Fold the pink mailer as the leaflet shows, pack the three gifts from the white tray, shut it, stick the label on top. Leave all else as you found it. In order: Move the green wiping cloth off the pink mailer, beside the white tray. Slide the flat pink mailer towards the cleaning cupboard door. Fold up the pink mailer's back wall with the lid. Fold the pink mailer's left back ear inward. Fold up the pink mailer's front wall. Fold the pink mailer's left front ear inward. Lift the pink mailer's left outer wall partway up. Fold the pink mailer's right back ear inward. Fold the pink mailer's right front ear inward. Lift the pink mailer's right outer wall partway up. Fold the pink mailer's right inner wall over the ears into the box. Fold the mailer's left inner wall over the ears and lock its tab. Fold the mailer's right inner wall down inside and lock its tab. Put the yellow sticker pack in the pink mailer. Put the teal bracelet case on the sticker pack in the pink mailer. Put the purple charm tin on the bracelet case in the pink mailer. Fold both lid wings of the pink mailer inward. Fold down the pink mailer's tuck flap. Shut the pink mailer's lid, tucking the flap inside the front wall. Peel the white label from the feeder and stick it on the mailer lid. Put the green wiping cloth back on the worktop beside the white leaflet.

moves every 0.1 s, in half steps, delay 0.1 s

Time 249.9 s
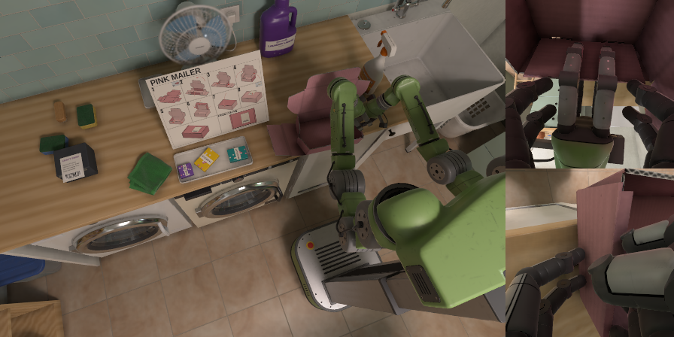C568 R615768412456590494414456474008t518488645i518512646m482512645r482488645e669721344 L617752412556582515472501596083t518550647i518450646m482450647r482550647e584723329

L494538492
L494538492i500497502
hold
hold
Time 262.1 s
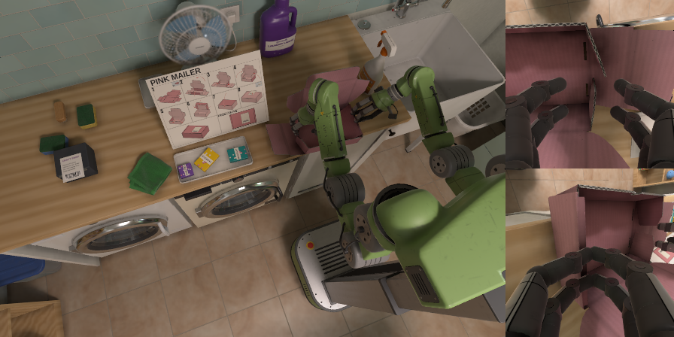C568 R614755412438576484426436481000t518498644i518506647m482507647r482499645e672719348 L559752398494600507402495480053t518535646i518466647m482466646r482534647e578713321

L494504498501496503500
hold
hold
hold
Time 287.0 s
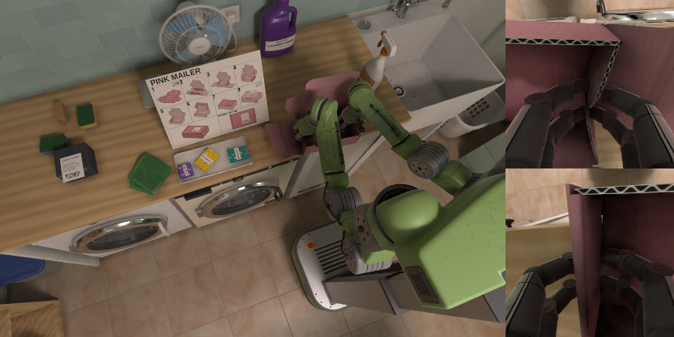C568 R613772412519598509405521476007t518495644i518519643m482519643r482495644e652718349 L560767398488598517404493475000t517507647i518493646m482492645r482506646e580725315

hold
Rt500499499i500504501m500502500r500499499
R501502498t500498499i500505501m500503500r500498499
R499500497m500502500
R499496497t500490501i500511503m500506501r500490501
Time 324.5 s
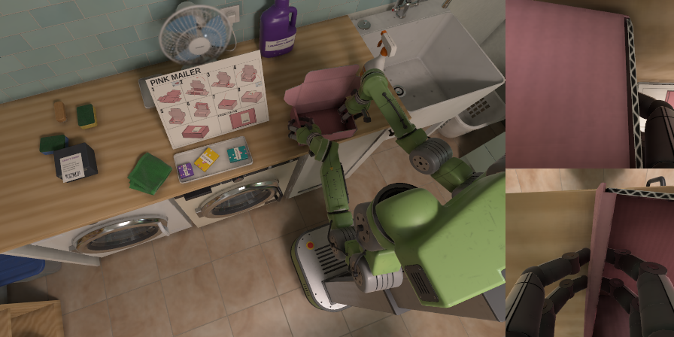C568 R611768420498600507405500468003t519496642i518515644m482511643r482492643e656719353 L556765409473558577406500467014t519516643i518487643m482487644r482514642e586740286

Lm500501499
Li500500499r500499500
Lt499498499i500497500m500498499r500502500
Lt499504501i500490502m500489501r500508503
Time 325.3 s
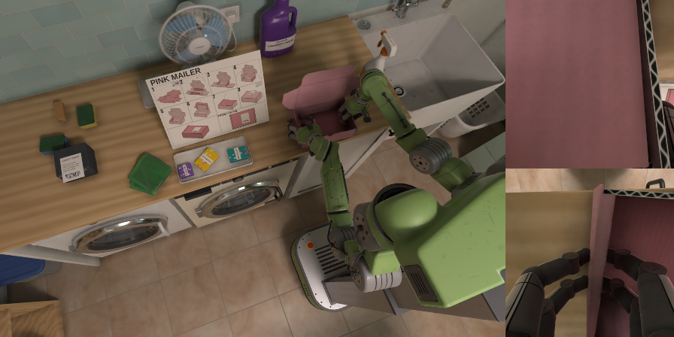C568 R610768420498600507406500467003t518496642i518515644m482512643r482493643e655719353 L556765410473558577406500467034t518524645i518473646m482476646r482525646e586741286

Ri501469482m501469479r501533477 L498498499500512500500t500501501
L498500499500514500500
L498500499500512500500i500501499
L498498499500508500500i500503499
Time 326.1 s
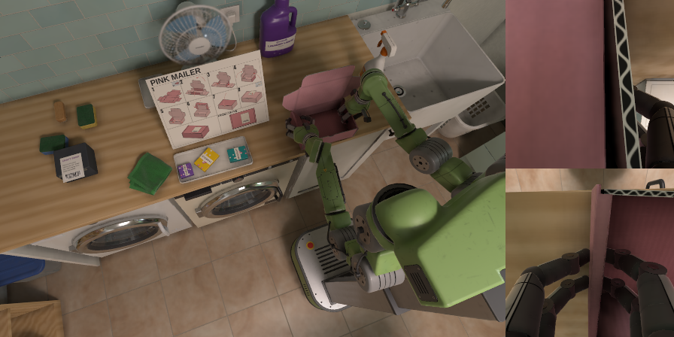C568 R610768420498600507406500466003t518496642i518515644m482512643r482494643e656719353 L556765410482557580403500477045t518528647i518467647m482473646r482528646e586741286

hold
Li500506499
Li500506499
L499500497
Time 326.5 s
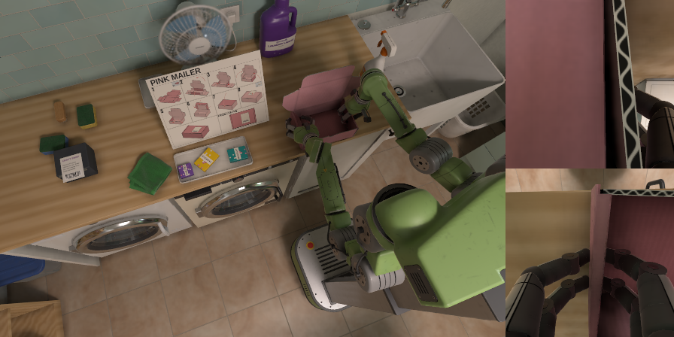C568 R610768420498600507406500466003t518496642i518515644m482513644r482494643e656719353 L556765410482557580403500477042t518528647i518470647m482473646r482528646e586741286

Li500506500
hold
hold
hold
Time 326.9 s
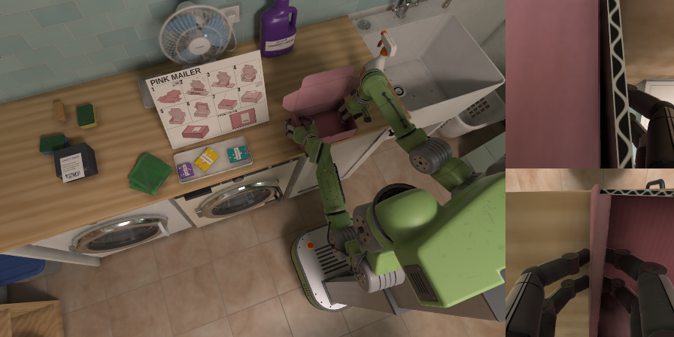C568 R610768420498600507406500466003t518496642i518515644m482513644r482494643e656719353 L555765410482557580403500477040t518528647i518472647m482473646r482528646e586741286

hold
L501500504500494500500t500498499m500501500r500499500
L500500511500488500500t500494499i500508498m500506499r500494499
L499500508502490501500t500491497i500513496m500512497r500488497
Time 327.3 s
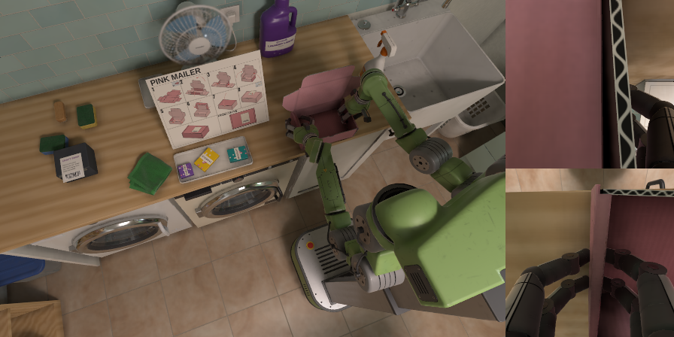C568 R610768420498600507406500466003t518496642i518515644m482513644r482494643e656719353 L555765410480558579403500476038t518527647i518473647m482473646r482528646e586741286

L501502504t500493498i500511497m500510498r500490498
Lt500493498i500513496m500510497r500489497
Lt500495498i500511496m500508497r500491497
L498498499i500509497m500505498
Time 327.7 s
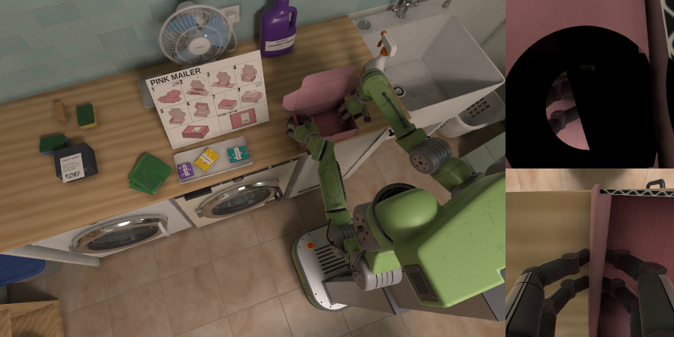C568 R611768420498600507406500466003t518496642i518514644m482513643r482494643e656719353 L555765412477557579404500471021t518519644i518482645m482484644r482519644e585741288

L496498499t500492499i500510498m500507499r500489497
L497496497t500493499i500508498
L497496497t500493499i500508498m500505499r500491498
L499496497t500495499i500505499m500504499r500493499
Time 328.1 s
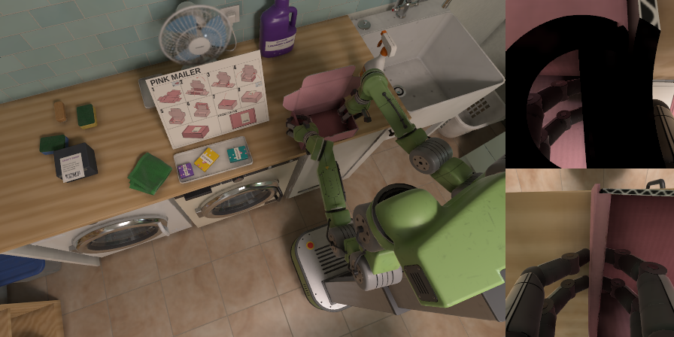C568 R611768420498600507406500466003t518496642i518514644m482512643r482494643e656719353 L554765412477557579404500471009t518514644i518489643m482491642r482513643e585741288

L499496497t500498500i500501501m500502500r500497500
hold
Rt500518489 L501496498i500502500m500504499
Lt500496499i500505499m500507498r500495499
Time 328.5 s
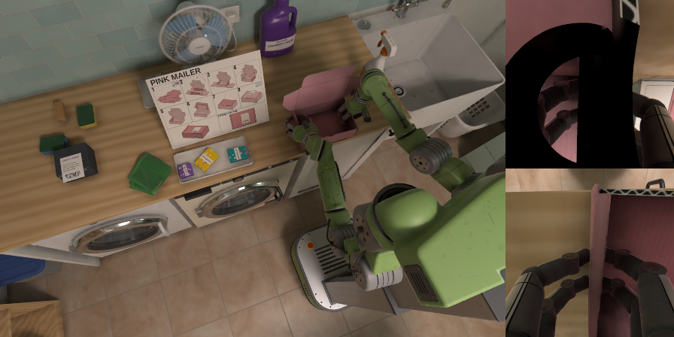C568 R610768420497600507406500466003t518496642i518514644m482512643r482494643e656719353 L554765412477557579404500471007t518512644i518489644m482490643r482512644e585741288

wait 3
Lm500507497
hold
hold
L501500498t500494498i500507497m500510495r500492497
L501504498t500493498i500508497m500511495r500491497
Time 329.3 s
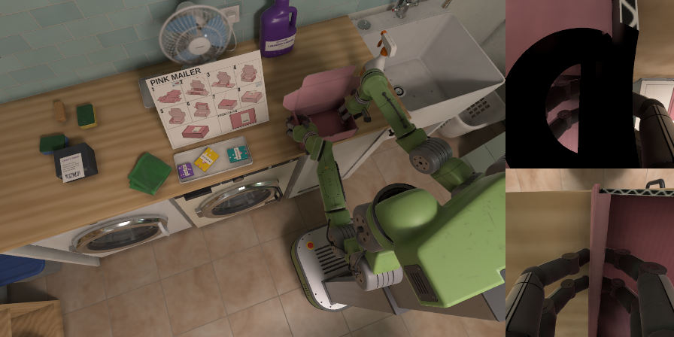C568 R610768420497600507406500466003t518496643i518514644m482512643r482494643e656719353 L554765412477557579404500472006t518512645i518490645m482490644r482512645e585741288

L500506500t500493497i500509496m500512494r500490496
L500506500i500508497r500491497
L501508498502500501500i500509496m500513494r500490496
L501510498t500492497i500511495m500515493r500488495
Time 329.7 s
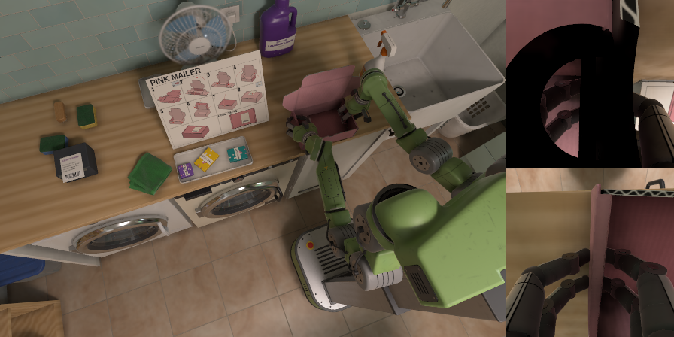C568 R610768420498600507406500466003t518496643i518514644m482512643r482494643e656719353 L553765412477557579404500472005t518511645i518490645m482491643r482511645e585741288

L501512498t500490496i500513494m500517491r500486493
L501516498502500501500i500514494m500518491r500485493
hold
hold
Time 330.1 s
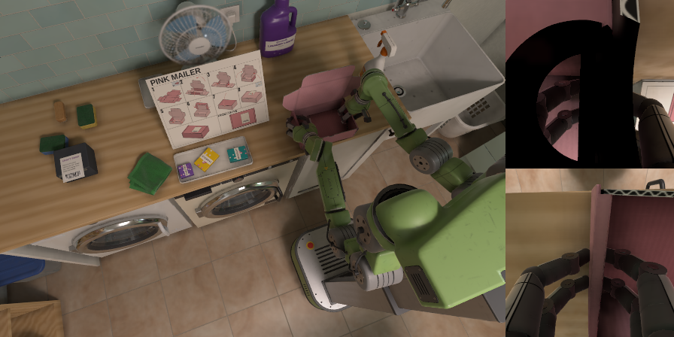C568 R611768419498600507406500467003t518496643i518515644m482512643r482494643e655719353 L554765412477556579404500472004t518511645i518491644m482491643r482511644e585741288

L501516498504500501500
L501518498506500502500
L501520498508500503500
L501522498508500503500
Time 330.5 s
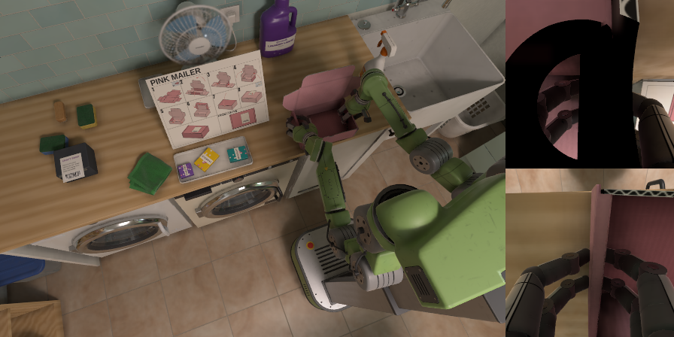C568 R611768419498600507406500467003t518496643i518515644m482512643r482494643e655719353 L554765412477556580404500472004t518511645i518491644m482491643r482511644e585741288

L501524498510500501500t500490495i500516492m500514494r500484492
Ri500468481
hold
hold
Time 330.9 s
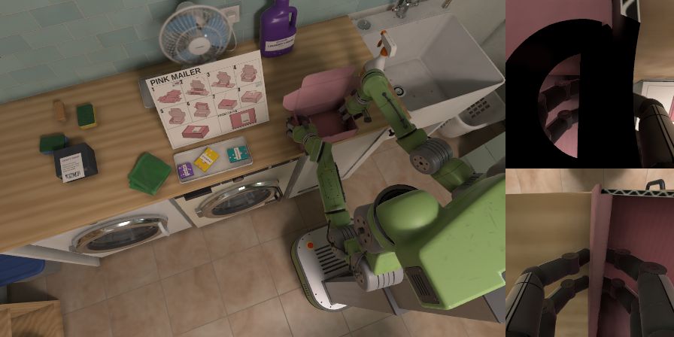C568 R611768419498600507406500467003t518496643i518514644m482512643r482494643e655719353 L554765412477555580404500472004t518511644i518491644m482491644r482511644e585741288

L501526498513500505500
hold
L501528498515500505500
L501530498518500504500
L501532498518500504500
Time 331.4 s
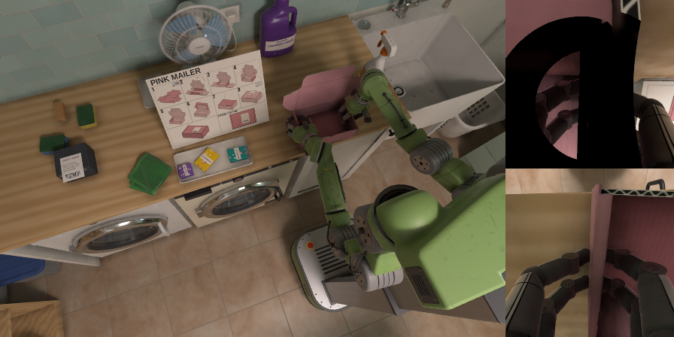C568 R611768419498600507406500467003t518496643i518514644m482512643r482494643e655719353 L554765412477554581404500472004t518511644i518491644m482491644r482511644e585741287

hold
L498538499513500507500
hold
hold
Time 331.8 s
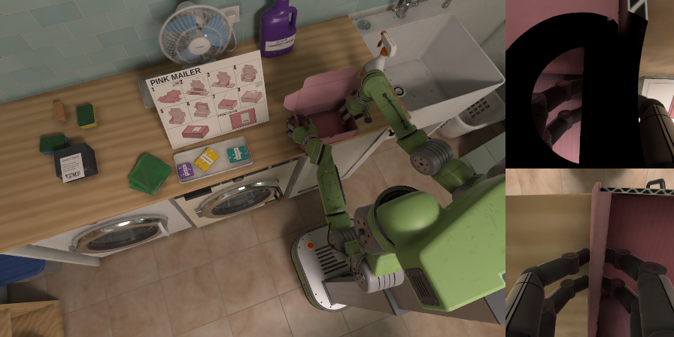C568 R611768419497600507406500467003t518496643i518514644m482512643r482494643e656719353 L554764412477551583404502473004t518512644i518492644m482491644r482511644e586742286

L498540499510498508500
hold
hold
L496536501502498505500
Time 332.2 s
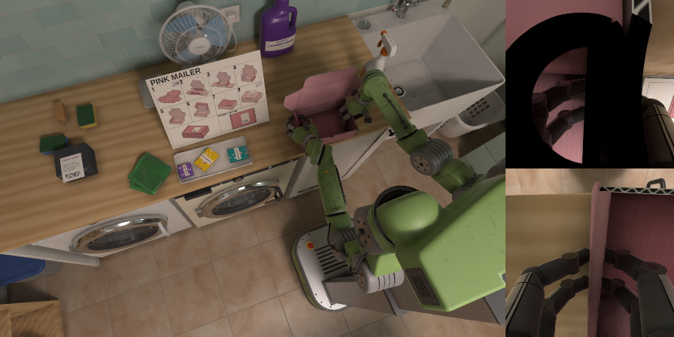C568 R611768419498600508406500467003t518496643i518514644m482512643r482494643e656719353 L554764412477551583404502473004t518512644i518492644m482491644r482511644e586742286

L496532501495498502500
L498524499497498503500
L501512496502500501500t500492497i500512494m500511495r500488495
L501510496502500501500t500497499i500504498m500504499r500496499
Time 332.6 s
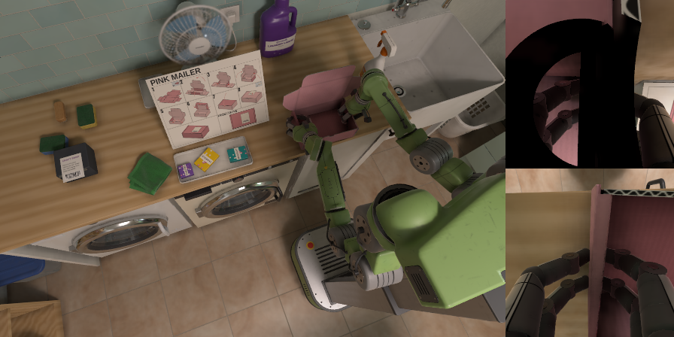C568 R611768420498600507406500467003t518496643i518514644m482512643r482494643e656719353 L554766412477557579404500472004t518511644i518491644m482491643r482511644e585741288

L501508496500500500500t500501500i500499500m500499500r500501500
L501506496t500502500i500499500m500499500r500501500
L503504497t500500499i500501500r500499500
L503498497t500500499i500501500r500499500
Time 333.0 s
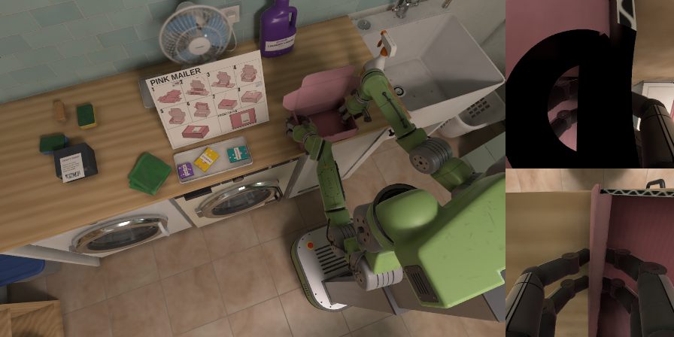C568 R611768420498600506406500467003t518496643i518514644m482512643r482494643e656719353 L554766412478558579404500473008t518513645i518489645m482490644r482513645e585741288

L506494496t500502500i500498500m500498500r500502500
L506490496t501511501i500488500m500488501r500510500
L505490498t501514502i500484501m500487502r500513501
L503494497i500484501m500489502r500513501
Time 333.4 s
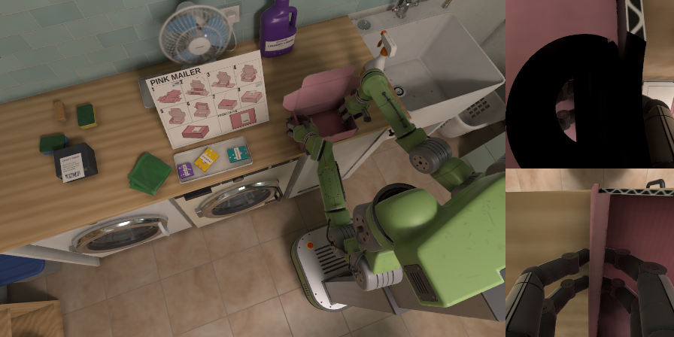C568 R610768420498600507406500466003t518496643i518514644m482512643r482494643e656719353 L554765412478558579404500472016t518517645i518485645m482487644r482517645e585741288

L503498499t500503501i500488501m500493502r500506501
Lr500501501
L501500498
Li500500501
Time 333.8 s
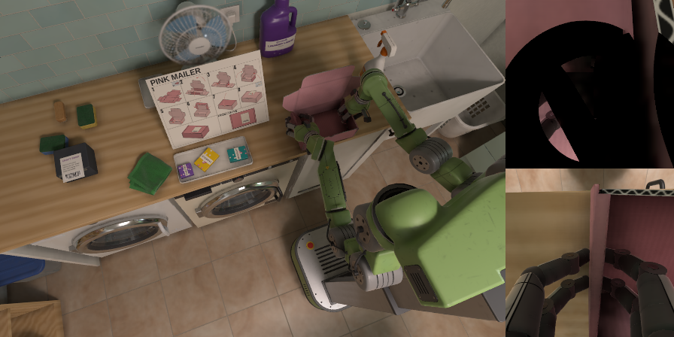C568 R610768420498600506406500466003t518496643i518514644m482513643r482494643e656719353 L555764412478557579404500472043t518526646i518468646m482475647r482528646e585741288

Li500502500r500499500
Li500504500
R502500494 L501498496i500505500 B501500500
R503500491 L503500492i500506500 B503500500
R504498489 L504500489i500506500 B505500500
